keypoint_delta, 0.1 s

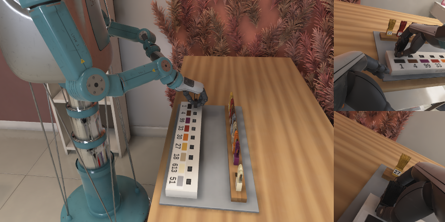R 93 564 954, 14 94 31, 98 -9 -16, 8, tips 16 35 124, 21 58 125, 4 59 124. L -46 522 1052, -23 60 -76, -96 -27 8, 96, tips 15 12 123, 21 -106 124, 4 -106 125. Base. Camera 620, -2 53 85, 100 3 0

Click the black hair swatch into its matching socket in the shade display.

R500503501506499497490501499t502522491i499486494m500494498 L501501500501499500501499500 B500500500
